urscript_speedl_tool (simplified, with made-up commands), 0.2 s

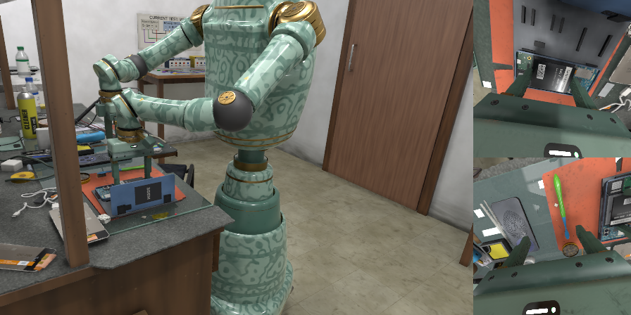R -362 344 1021, 0 100 -1, 59 -1 -81, 90. L -264 409 868, 0 100 0, -81 0 -58, 75. Base. Camera 450, 2 35 94, 100 -6 0

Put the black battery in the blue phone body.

right: speedl(in_tool([0.000, 0.000, 0.000, 0.00, 0.00, 0.00]), a=5)
right: rq_move(47)
left: speedl(in_tool([-0.017, -0.012, 0.021, 0.00, 0.00, 0.00]), a=5)
left: rq_move(87)
set_base([0.000, 0.000, 0.00])
